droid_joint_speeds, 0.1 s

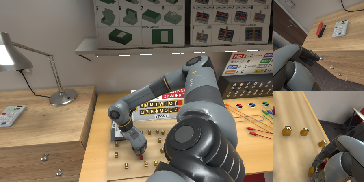R joints 50 89 -83 111 -76 85 32, 292 -314 909, 0 0 -100, -100 7 0, 2, tips 17 33 124, 25 60 125, 6 44 75, -13 40 66. L joints 42 56 -21 124 51 -99 50, 569 208 1183, 0 0 -100, -100 0 0, 96, tips 17 13 122, 29 -106 123, 6 -107 125, -18 -107 121. Torso joints 725. Base. Head -51 38. Camera 105 -67 1493, 50 -62 -61, -78 -63 0

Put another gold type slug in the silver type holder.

[0.04, 0.07, 0.04, 0.07, 0.05, 0.06, 0.01, 1.00, 0.000, 0.000, 0.000, 0.000, 0.000, 0.000, 0.000, 0.000, 0.000, 0.000, 0.000, 0.000, 0.00, 0.00, 0.00, 0.00, 0.00, 0.01, 0.00, 0.00, 0.000, 0.000, 0.000, 0.000, 0.000, 0.000, 0.000, 0.000, 0.000, 0.000, 0.000, 0.000, 0.001, 0.000, 0.000, 0.00, 0.00, 0.00]
